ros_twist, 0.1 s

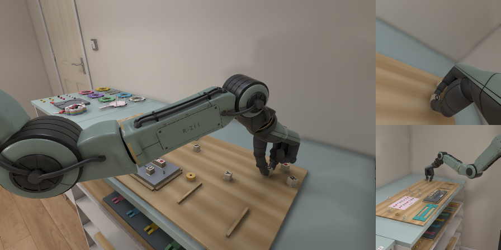R 733 351 900, 6 3 -100, 83 55 7, 4, tips 19 38 149, 22 70 151, 8 53 85, -13 49 76. Base. Camera 558 -117 1220, -9 91 -40, 100 10 -1

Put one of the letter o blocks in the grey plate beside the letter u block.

twist: {linear: {x: -0.027, y: -0.004, z: 0.100}, angular: {x: 0.00, y: 0.04, z: 0.04}}
gripper: {position: 0.001}
thumb: {thumb_x: -0.003, thumb_y: -0.012, thumb_z: -0.001}
index: {index_x: -0.002, index_y: -0.009, index_z: 0.000}
middle: {middle_x: 0.000, middle_y: 0.001, middle_z: -0.013}
ring: {ring_x: 0.000, ring_y: 0.000, ring_z: -0.013}
cmd_vel: {linear: {x: 0.000, y: 0.000}, angular: {z: 0.00}}
